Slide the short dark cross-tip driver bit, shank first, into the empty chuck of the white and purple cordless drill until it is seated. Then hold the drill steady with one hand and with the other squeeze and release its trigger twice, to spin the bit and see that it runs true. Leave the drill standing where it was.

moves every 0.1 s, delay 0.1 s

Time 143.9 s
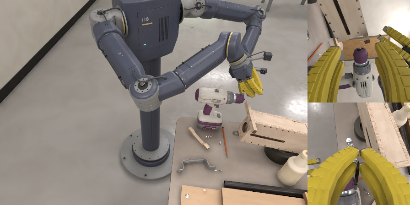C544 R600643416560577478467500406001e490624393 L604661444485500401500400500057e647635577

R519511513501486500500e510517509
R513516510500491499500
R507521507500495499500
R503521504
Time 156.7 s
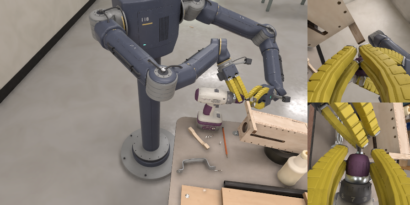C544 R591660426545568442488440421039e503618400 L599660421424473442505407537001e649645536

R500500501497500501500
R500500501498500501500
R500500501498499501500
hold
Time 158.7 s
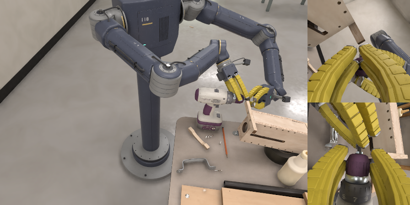C544 R591660426543562435489431428039e506615402 L599660421423473442505407537001e649645536

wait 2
L499500500
L500500500
L501500500
L502500499
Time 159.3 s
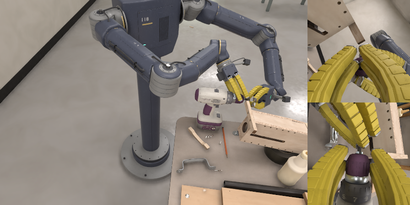C544 R591660426543562435489431428039e506615402 L599660421423473442505407537001e649645536

hold
hold
hold
L499500500
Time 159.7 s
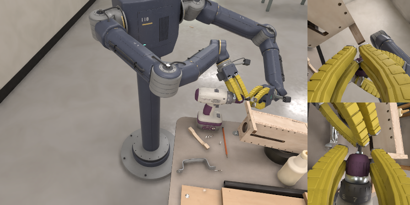C544 R591660426543562435489431428039e506615402 L600660421423473442505407537001e649645536

L497500501
L497500501
L497500501
R500500501501500499500
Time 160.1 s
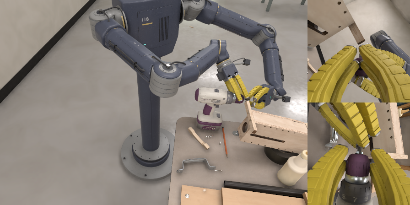C544 R591661426543562435489431428039e506615402 L599660421424473441505407537001e649645536

R500500501502500499500
R500500500504500499500 L497500500
R500499500505500499500
R500499500505500499500
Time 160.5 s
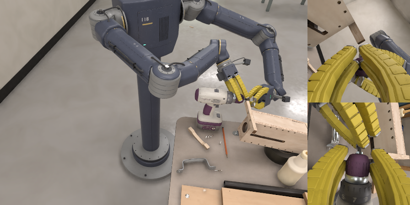C544 R591661426544564437490434425039e505616402 L599660421424473441505407537001e649645536

R500499500505501499500
R501499501505501499500
R500498501504500499500
R500498501503500499500
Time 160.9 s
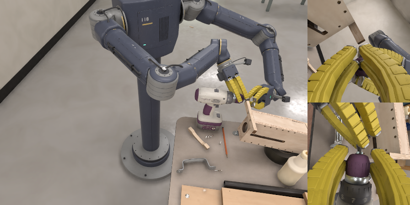C544 R591661426544568441489439421038e503617400 L599660421424473442505407537001e649645536

hold
hold
hold
hold
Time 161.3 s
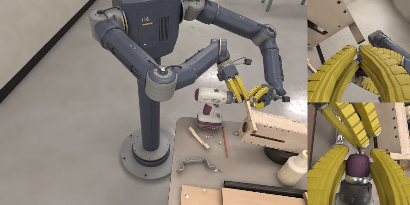C544 R591661426545569443489441420038e502617400 L599660421424473442505407537001e649645536

L499500500
L500500499
L501500499
L502500499
hold
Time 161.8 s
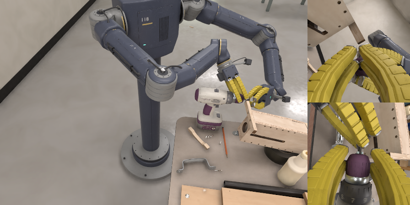C544 R591661425545569443488441420038e502617400 L599660421423473442505407537001e649645536

hold
L501500499
hold
hold
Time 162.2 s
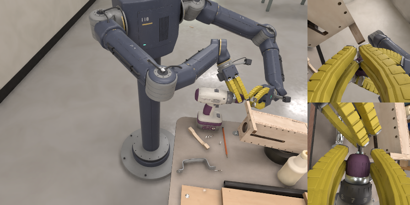C544 R591661425545569443488441420038e502618400 L600660421423473442505407537001e649645536

hold
R500498501501500500490 L498500500
R501498500 L497500501
R501499500 L497500501
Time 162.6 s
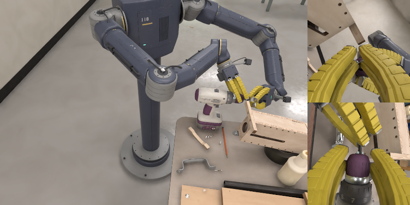C544 R591661425545569443488441420038e502618400 L600660421423473442505407537001e649645536

L498500500
R501499500 L497500500
hold
R501498500506500499500
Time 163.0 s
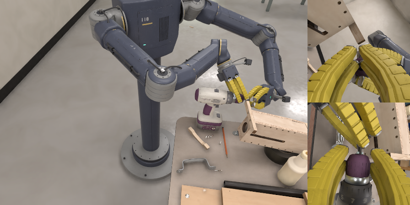C544 R591661425545569443488441420037e502618400 L599660421424473441505407537001e649645536

R501498500511500498500
R501498500514500497500
R501497500513500497490
R501496500509500498500
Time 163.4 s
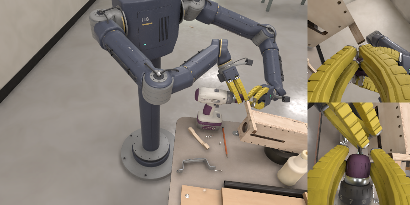C544 R591662425546574451488451414036e499620398 L599660421424473441505407537001e649645536

R501495501505500499500
hold
R502495501
hold
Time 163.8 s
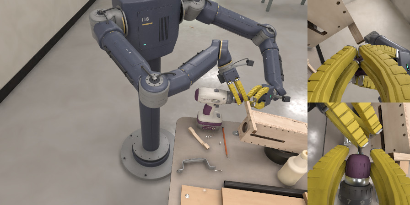C544 R591662425547577457487457410036e496622396 L599660421424473442505407537001e649644536

hold
hold
hold
R501496501e500502500
R500498501
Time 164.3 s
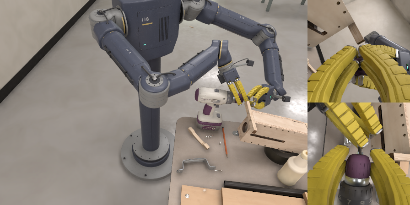C544 R591662425547577457487457410035e496622396 L599660421424473442505407537001e649644536

R500499501
R500500501
hold
hold
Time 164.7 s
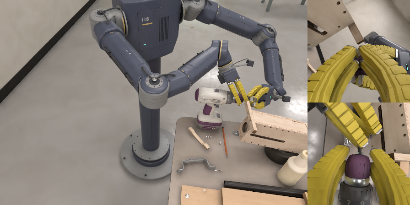C544 R591662425547577457487458410035e496623397 L599660421424473441505407537001e649644536

hold
hold
L499501500
L500501500
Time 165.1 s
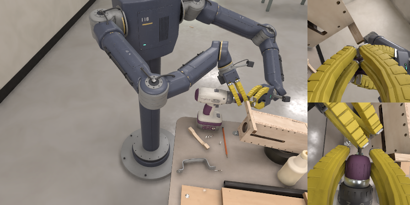C544 R591663424547577457487458410032e496624396 L599660421424473442505407537001e649644536

L501501499
hold
L501501499
hold
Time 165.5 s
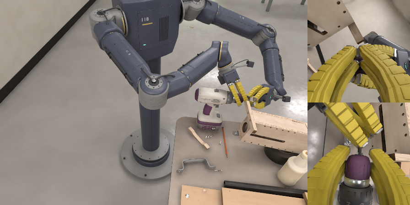C544 R591663424547577457487458410032e496624396 L600660421423473442505407537001e649644536

hold
R499497502500500500513 L500500499500500500510
L499500499500500500508
hold
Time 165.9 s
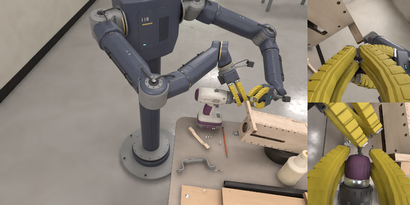C544 R591663424548577457487458410032e496624396 L600660421423473442506407537001e649644536

hold
hold
R500500500
R498497503 L502501502
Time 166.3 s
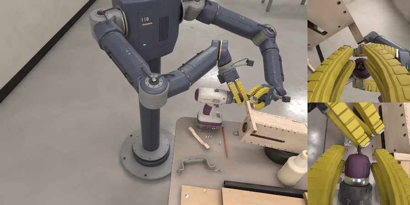C544 R591662425548577457487458410049e496623396 L599660421423473442505407537015e649645536

R495491505 L506503504
R489483510 L511504508
R484475513 L514505510
R480473515502501500500 L513504510
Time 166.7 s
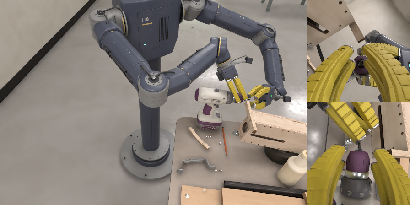C544 R589658427548577457487458410049e496620396 L602661423423473442505407537015e649644537

R475474514504501500500 L509503507
R465481510508500500500e477483487 L504502503
R454488506512500500500e461495481
R447495502517500499500e448506478
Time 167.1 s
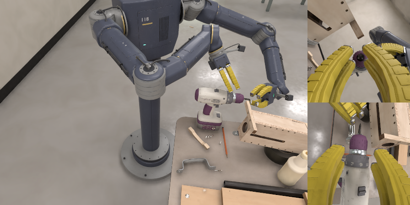C544 R578648433548579461486463408049e491609392 L606662426423473442505407537015e649644539

R444498501519501499500e439512478
R444500500518501499500e436515481
R448500500517500499500e438516486
R460500500514500500500e450513491
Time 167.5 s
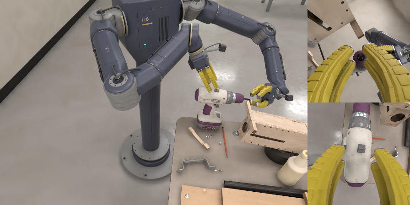C544 R556647433549585480485486402049e468613383 L605662426423473442505407537015e649644539

R473500500509500500500e467509496
R488500501505500500500
hold
hold
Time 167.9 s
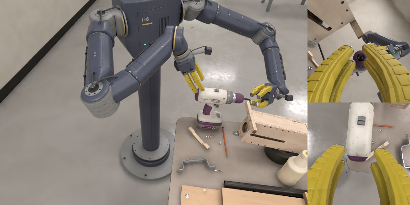C544 R544646433550586492485500401049e453617380 L605662426423473442505407537015e649644539

R500500500500500501500
hold
hold
R500500500500500500530 L497503502501498500485
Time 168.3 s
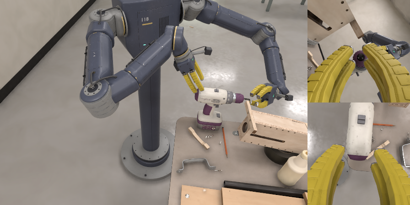C544 R544646432549587493485500401049e453617380 L605662426423473442505407537015e649644539

L493506504504496500500
R500500500 L487512507508493500500
R501501500 L483516510511490501500
R502503500 L479520513513488501500
